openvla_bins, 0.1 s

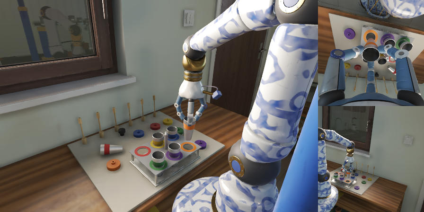R 111 47 704, 0 91 41, -93 15 -34, 37, tips 0 -27 146, 23 13 146, -22 13 146. Base. Camera 522, 0 -91 -42

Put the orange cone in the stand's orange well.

128 132 130 128 128 128 39 128 128 128 128 128 128 128 128 128 128 128 128
